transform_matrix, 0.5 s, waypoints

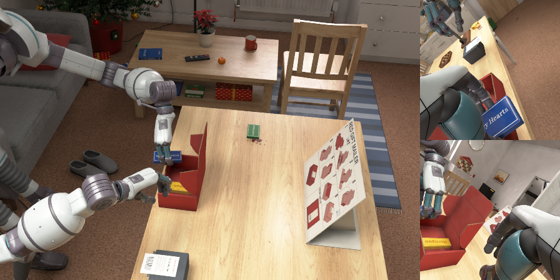R 726 -247 993, 30 30 -91, 63 65 42, 23, tips 22 37 153, 30 79 154, 6 80 154. L 692 58 889, 13 3 -99, -18 98 0, 53, tips 21 -16 153, 30 -90 154, 6 -89 155. Base. Camera 1028 -1320 2161, -9 76 -64, 99 13 2
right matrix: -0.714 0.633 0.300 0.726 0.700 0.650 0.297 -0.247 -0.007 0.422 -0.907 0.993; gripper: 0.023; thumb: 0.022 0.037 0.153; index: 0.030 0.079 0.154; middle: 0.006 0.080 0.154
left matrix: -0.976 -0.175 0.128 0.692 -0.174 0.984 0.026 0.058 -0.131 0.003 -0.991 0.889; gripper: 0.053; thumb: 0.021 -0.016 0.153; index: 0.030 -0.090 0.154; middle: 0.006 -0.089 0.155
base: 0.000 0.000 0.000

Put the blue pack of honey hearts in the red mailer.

right matrix: -0.714 0.632 0.300 0.727 0.700 0.649 0.299 -0.248 -0.006 0.423 -0.906 0.992; gripper: 0.024; thumb: 0.021 0.036 0.153; index: 0.030 0.080 0.155; middle: 0.006 0.081 0.154
left matrix: -0.991 0.003 0.132 0.760 -0.001 1.000 -0.030 -0.007 -0.132 -0.030 -0.991 0.843; gripper: 0.038; thumb: 0.020 -0.028 0.152; index: 0.030 -0.084 0.153; middle: 0.006 -0.085 0.154
